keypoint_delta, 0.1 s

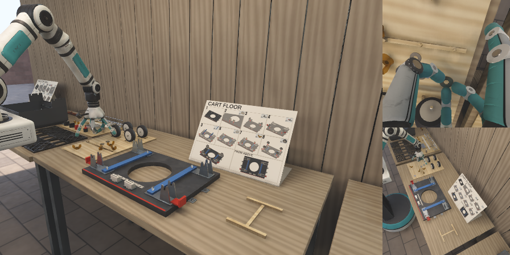R -526 408 1284, 0 100 0, -13 0 99, 18, tips 0 -17 133, 94 -31 143, 10 14 132, -10 13 133, -101 -33 139. Base. Camera 464, 0 28 96, 100 -1 0

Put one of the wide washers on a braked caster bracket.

R524479449497501515503501485t500504497i499500500m498498498r501496498l504501503 B500500500
